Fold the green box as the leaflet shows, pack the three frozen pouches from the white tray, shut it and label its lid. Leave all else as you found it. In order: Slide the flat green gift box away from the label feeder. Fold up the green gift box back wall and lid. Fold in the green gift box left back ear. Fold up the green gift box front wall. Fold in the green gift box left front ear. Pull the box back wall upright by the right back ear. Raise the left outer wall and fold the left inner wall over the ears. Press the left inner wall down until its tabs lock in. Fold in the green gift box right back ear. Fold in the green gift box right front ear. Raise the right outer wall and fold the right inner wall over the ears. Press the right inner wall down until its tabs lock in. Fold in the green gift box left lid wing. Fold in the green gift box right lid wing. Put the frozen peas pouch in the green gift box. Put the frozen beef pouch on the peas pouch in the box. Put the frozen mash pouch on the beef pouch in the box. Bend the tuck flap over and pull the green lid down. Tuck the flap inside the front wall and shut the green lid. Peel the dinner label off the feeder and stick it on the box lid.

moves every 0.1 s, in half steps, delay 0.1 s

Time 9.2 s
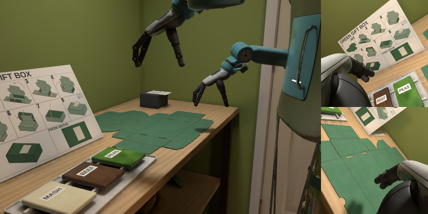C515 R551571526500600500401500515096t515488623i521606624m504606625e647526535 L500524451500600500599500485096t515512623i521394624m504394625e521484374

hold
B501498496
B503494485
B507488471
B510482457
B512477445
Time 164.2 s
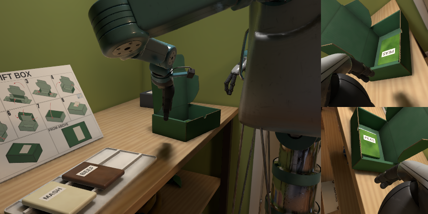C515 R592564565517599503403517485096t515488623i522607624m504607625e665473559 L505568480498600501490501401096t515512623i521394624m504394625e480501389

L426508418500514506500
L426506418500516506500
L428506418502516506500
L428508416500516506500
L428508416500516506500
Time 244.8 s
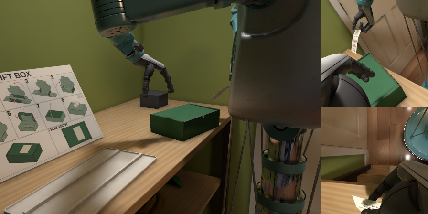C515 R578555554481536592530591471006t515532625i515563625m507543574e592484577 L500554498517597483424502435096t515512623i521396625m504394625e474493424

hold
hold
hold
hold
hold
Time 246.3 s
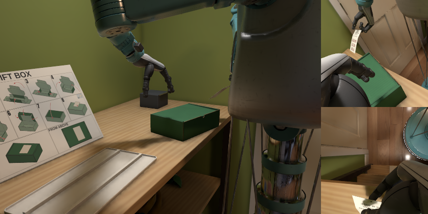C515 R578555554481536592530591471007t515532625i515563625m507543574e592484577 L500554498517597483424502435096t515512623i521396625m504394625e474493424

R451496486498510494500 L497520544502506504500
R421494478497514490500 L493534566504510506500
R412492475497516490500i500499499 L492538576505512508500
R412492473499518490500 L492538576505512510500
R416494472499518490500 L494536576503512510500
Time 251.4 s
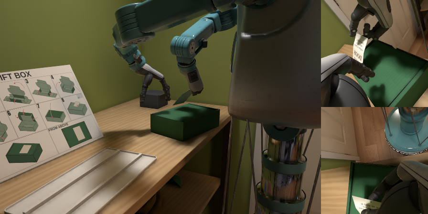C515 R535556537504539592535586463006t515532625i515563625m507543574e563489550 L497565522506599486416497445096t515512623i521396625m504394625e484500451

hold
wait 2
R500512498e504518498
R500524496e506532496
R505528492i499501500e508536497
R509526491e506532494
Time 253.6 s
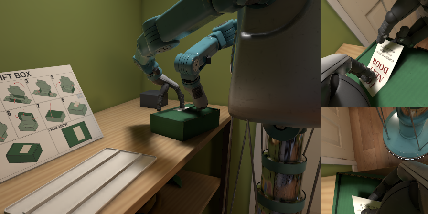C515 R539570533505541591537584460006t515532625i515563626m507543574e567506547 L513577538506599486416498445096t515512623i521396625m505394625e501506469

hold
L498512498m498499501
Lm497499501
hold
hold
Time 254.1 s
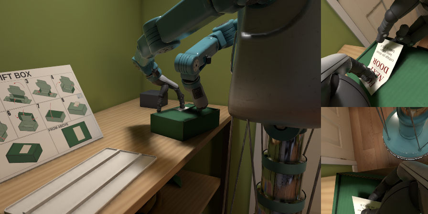C515 R539571532505541591537584460006t515532625i515563626m507543574e567506547 L513577538507599488416500446096t515512623i521396625m506394624e502507469

R500500502i500499500 Lm497499501
Lm496499502
hold
hold
hold
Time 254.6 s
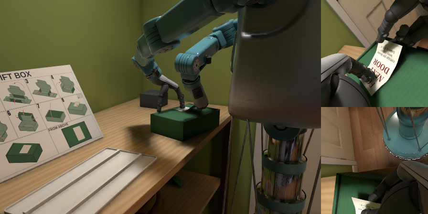C515 R539570532505541591537584460006t515532625i515562626m507543574e567506547 L513577538508599488416500446096t515512623i521396625m505394626e502507469

Lm496498501
hold
hold
Lm496498500
hold
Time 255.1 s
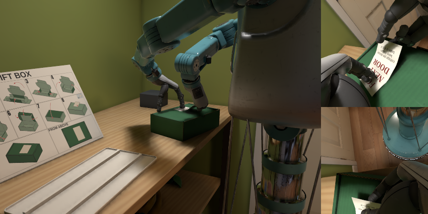C515 R539570532505541591537584460006t515532625i515562626m507543574e567506547 L513577538508599488416500446096t515512623i521396625m505394626e502507469

Lm495498500
hold
Lm495498500
hold
Lm496498500
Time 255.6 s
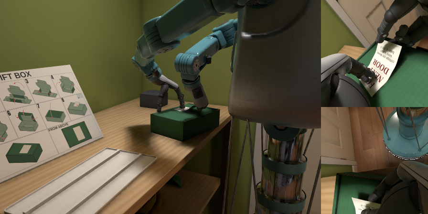C515 R539570532505541591537584460006t515532625i515562626m507543574e567506547 L513577538508599488416500446096t515512623i521396625m503394625e502507469

hold
hold
Lm497498500
hold
Lm498498501
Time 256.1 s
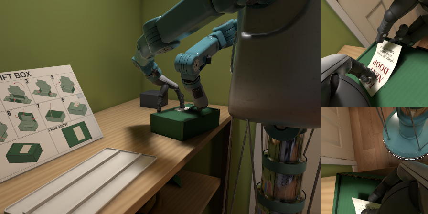C515 R539570532505541591537584460006t515532625i515562626m507543574e567506547 L513577538508599488416500446096t515512623i521396625m503393625e502507469

hold
hold
hold
hold
hold
Lm498498501
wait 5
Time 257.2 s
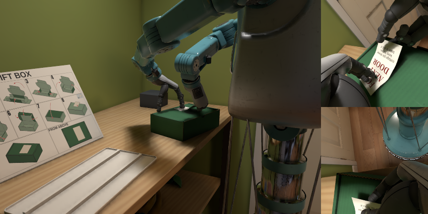C515 R539570532505541591537584460006t515532625i515562626m507543574e567506547 L513577538508599488416500446096t515512623i521396625m504393626e502507469

Lm498499500
hold
R504500496
R511500493
R513500489
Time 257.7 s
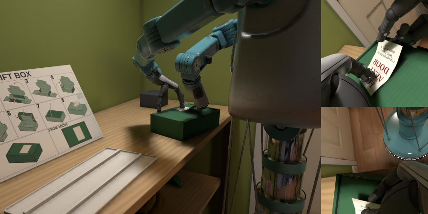C515 R540570531505541591537584460006t515532625i515562626m507543574e568506547 L513577538508599488416500446096t515512623i521396625m504393625e502507469

R513500491
R511500489
R511500491
R506502494
hold
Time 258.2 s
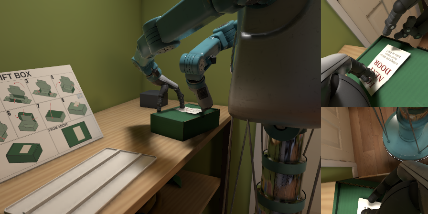C515 R543570529505541591537584460006t515532625i515562626m507543574e568507547 L513577538508599488416500446096t515512623i521396625m504393625e502507469

hold
Lm499500501
hold
R500500502
hold
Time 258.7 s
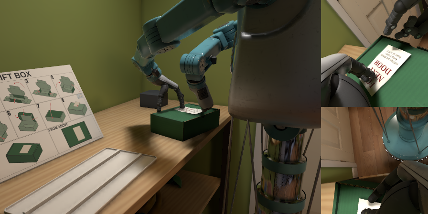C515 R543570529505541591537584460006t515532625i515562626m507543574e568507547 L513577538508599488416500445096t515512623i521396625m504393625e502507469

hold
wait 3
Lm498500501
Lm498500502
hold
hold
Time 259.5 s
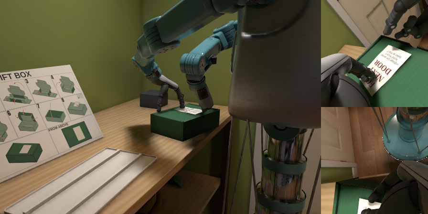C515 R543570529505541591537584460006t515532625i515562626m507543574e568507547 L513577538508599488416500445096t515512623i521396625m504393625e502507469

Lm498500501
hold
hold
hold
Lm498500500
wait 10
Lm497501501
hold
hold
hold
hold
hold
Lm498501501
hold
hold
hold
hold
hold
hold
hold
hold
Lm499501501
hold
hold
hold
hold
hold
hold
R520484506t500497500i500503500e499478516
R541470511t500491500i500508500e504462532
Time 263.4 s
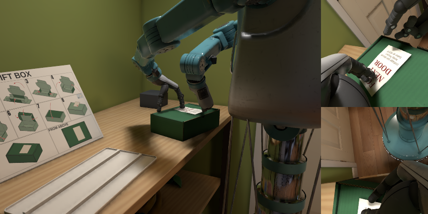C515 R543570529505541591537584460006t515532625i515562626m507543574e568507547 L513577538508599488416500445096t515512623i521396625m504394625e502507469

R554462522t500486500i500513500e511450545
R558464534t500483500i500517500e520452550 L502512496
R558466555t500482500i500518500 L511512489
R559468573t500482500i500518500e547450566 L520512477e476498478
R558468581t500482500i500517500e553438566 L526512472
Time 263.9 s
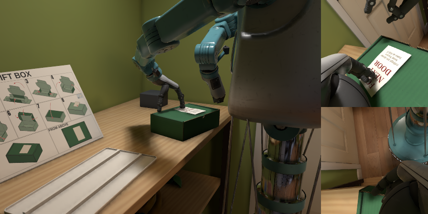C515 R558561538504541591537584460039t515510625i515584626m507543574e575493563 L514577538507599489417500445096t515512623i521396625m502395625e498507466

R558468581t501485500i500513500e563444563 L531510468m501500501
R558468579t500486498i500512498e576454560 L531510466m502500501
R554470574e576460550 L529510468
R535482547t500496499 L528510470m503502501
R513494517 L529510468
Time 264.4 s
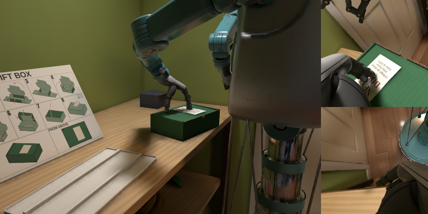C515 R572553557504541591537584460070t515489623i515604624m507543574e590482576 L521577532507599488417499444096t515512623i521396625m501392625e493506460

Ri500501500 L529510466m504502501
L526508470m503503501
L518508479m503503501
L507504488
L495480486
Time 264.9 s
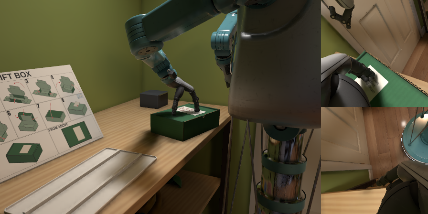C515 R573552559505541591537584460071t515488623i515604624m507543574e593481577 L527578526506599488417499445096t515512623i521396625m504393625e490507455

L485452481m501503501
L476434476m499500500e466456475
L468434467m498499499e465456465
L451446454e464464451
L438456443e463472437
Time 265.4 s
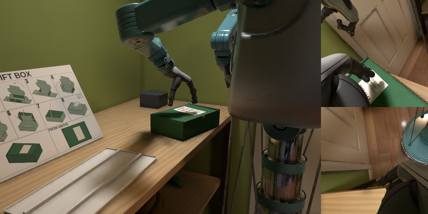C515 R573552559505541591537584460071t515488623i515604624m507543574e593481577 L523566520505599486416497445096t515512623i521396625m505395626e483499449

L431464437e467476431
L431464435e471474430
L431464437
L436466441
L459480463
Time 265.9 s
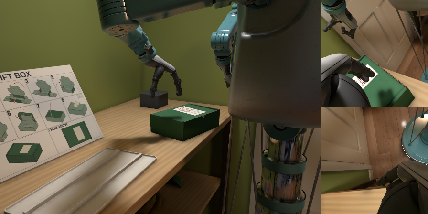C515 R573552559505541591537584460071t515488623i515604624m507543574e593481577 L505556504506599487416497445096t515512623i521396625m504394625e475492431

L485494485
hold
hold
L500500500
hold
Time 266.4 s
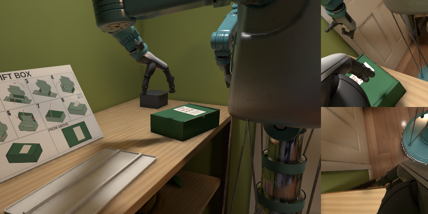C515 R573552559505541591537584460071t515488623i515604624m507543574e593481577 L500553499506599486416497445096t515512623i521396625m504394625e474491426

hold
L500500500
hold
hold
hold
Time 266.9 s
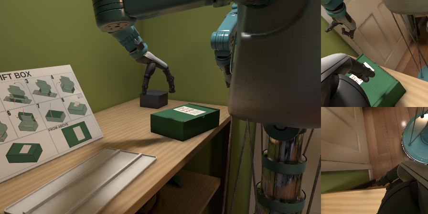C515 R573552559505541591537584460071t515488623i515604624m507543574e593481577 L500553499506599486416497445096t515512623i521396625m504394625e474491426

hold
hold
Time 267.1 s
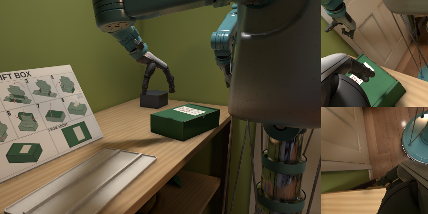C515 R573552559505541591537584460071t515488623i515604624m507543574e593481577 L500553499506599486416497445096t515512623i521396625m504394625e474491426

hold
hold
hold
hold
hold
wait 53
done
